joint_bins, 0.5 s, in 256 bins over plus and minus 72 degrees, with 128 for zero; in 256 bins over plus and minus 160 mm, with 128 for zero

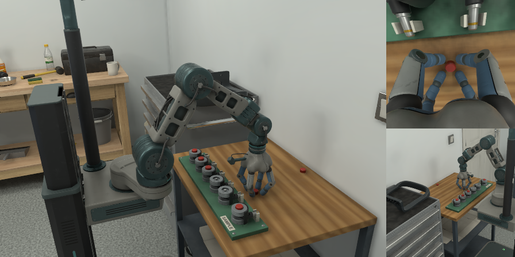R joints 69 -70 25 110 0 45 -39, 492 -143 18, 0 0 -100, 76 65 0, 36, tips 0 -27 157, 28 0 157, 0 27 157, -28 0 157. Torso joints 503. Base. Camera -38 -1086 714, 28 88 -39, 95 -31 -3

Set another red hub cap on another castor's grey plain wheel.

128 128 128 128 128 128 128 40 128 133 128 123 128 128 128 123 128 132 128 128 128 128 128 128
